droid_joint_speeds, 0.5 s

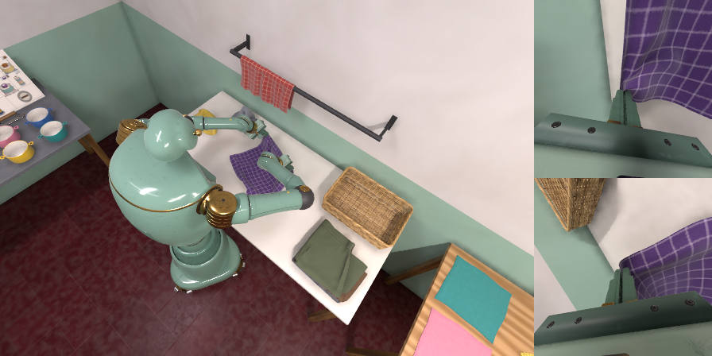R joints 82 38 -106 107 57 -100 51, 543 -222 144, 64 -30 -70, -64 30 -71, 2. L joints 58 13 -64 65 46 -53 -49, 660 42 105, 63 -30 -71, -64 31 -70, 2. Torso joints 368. Base. Camera -155 -552 1288, 43 29 -86, 64 -77 6

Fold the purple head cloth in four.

[0.02, 0.05, 0.00, -0.02, -0.05, 0.05, -0.06, 0.97, 0.04, -0.08, 0.00, -0.11, -0.04, 0.05, 0.00, 1.00, 0.000, 0.000, 0.000, 0.000]
